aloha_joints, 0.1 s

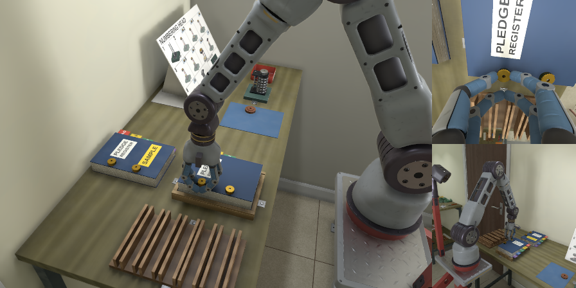R joints -3 29 122 8 30 169, 723 40 81, -1 7 -100, -99 -12 0, 18, tips 18 -17 147, 18 17 146, -18 6 142, -18 -5 142. Torso joints 447. Base. Camera 548 630 747, 18 -74 -65, -96 -27 5
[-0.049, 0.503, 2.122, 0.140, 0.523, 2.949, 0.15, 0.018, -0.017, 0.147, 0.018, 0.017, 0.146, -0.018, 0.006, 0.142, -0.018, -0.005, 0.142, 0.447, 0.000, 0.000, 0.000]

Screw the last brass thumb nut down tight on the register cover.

[-0.051, 0.501, 2.122, 0.138, 0.525, 2.944, 0.03, 0.018, -0.003, 0.141, 0.018, -0.002, 0.139, -0.018, -0.002, 0.138, -0.018, 0.003, 0.139, 0.447, 0.000, 0.000, 0.000]
